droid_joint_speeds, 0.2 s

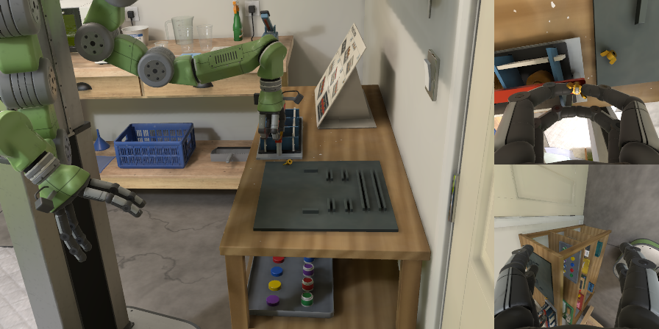R joints 56 -14 -7 146 162 144 -117, 335 -312 129, 56 22 -80, -73 -32 -60, 126, tips 18 -74 147, 18 74 147, -18 74 147, -18 -74 147. L joints 23 -33 82 52 136 126 -150, 416 340 62, -1 0 -100, 13 -99 0, 9, tips 18 13 130, 18 -13 130, -18 -5 128, -18 5 129. Torso joints 791. Base. Camera 937 -977 640, -38 82 -42, 92 39 -6

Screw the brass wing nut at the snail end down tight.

[0.00, 0.00, 0.00, 0.00, 0.00, 0.00, 0.00, 0.00, 0.000, 0.000, 0.000, 0.000, 0.000, 0.000, 0.000, 0.000, 0.000, 0.000, 0.000, 0.000, 0.05, -0.01, 0.14, -0.20, 0.05, -0.10, -1.16, 1.00, 0.000, 0.000, 0.000, 0.000, 0.000, 0.000, 0.000, 0.000, 0.000, 0.000, 0.000, 0.000, 0.000, 0.000, 0.000, 0.00]
